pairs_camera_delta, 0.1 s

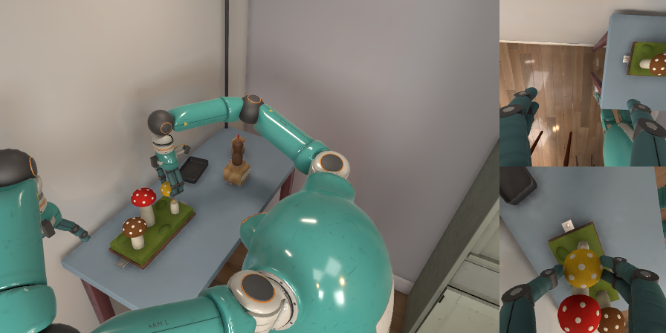R -257 64 1080, -4 79 61, 67 47 -57, 49, tips 0 -35 145, 12 31 146, -12 32 147. L -398 192 686, -5 79 61, 48 -52 71, 126, tips 0 75 145, 12 -74 147, -12 -74 147. Base. Camera 865, 5 -79 -61

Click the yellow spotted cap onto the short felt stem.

R: position x=-1 y=+7 z=+4 rotation rx=-0.1 ry=-0.2 rz=+0.1 grip=-15 thumb thumb_x=+0 thumb_y=+26 thumb_z=-8 index index_x=+0 index_y=-21 index_z=-6 middle middle_x=+0 middle_y=-22 middle_z=-6 | L: position x=+0 y=+0 z=+0 | base forward=+0 left=+0 turn_left=+0.0
